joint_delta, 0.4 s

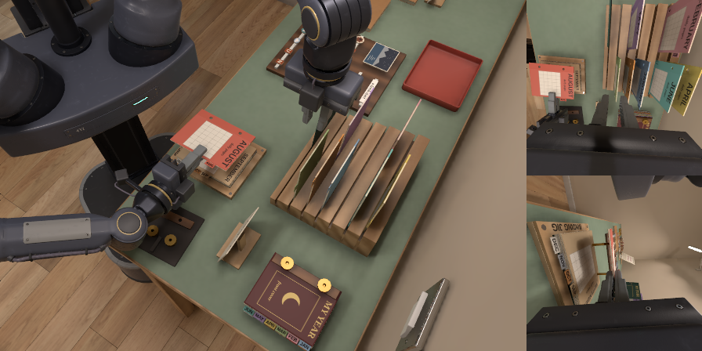R joints 35 97 51 94 -12 44 -20, 347 110 892, -40 90 -14, -6 13 99, 2. L joints 2 29 -1 85 -21 68 -60, 507 274 1063, -2 -1 -100, 91 40 -2, 18. Torso joints 583. Base. Camera 827 -42 1654, -41 26 -87, 56 83 -1

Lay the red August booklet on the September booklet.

R497507494494495495494498 L538604478435518456453500 T499 B500500500
